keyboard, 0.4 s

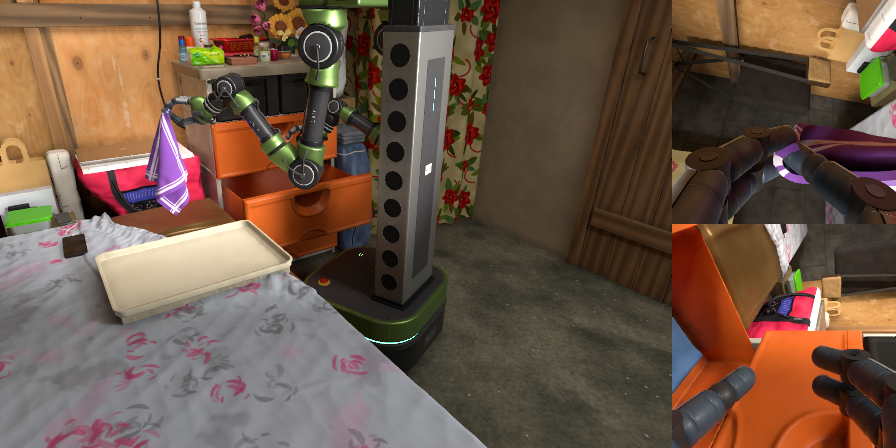R -185 486 1885, -94 31 -15, -30 -95 -5, 39, tips 0 -29 145, 12 28 146, -12 27 146. L -538 280 1501, -98 5 19, 7 99 9, 0, tips 0 7 145, 12 0 145, -12 -4 147. Base. Camera 1192, 0 41 91, 100 0 0

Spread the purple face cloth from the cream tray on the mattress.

L> d15 r2 w38 k4 e7 j2
